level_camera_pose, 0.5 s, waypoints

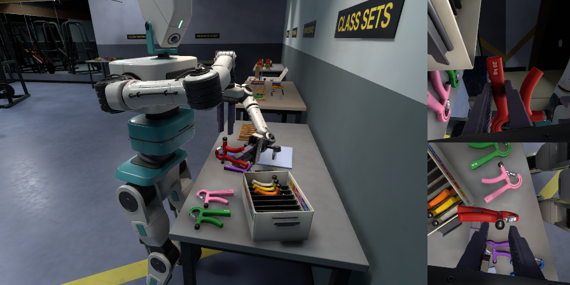R 43 329 866, 0 100 0, -77 0 64, 34. L 85 449 837, -63 0 -77, 8 -100 -7, 21. Base. Camera 606, 0 40 92, 100 1 0
R511582467500600500423500564034 L521612459437500423508400493021 B500500500

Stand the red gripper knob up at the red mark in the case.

R510593467500600500422500563034 L521612459437500423508400493000
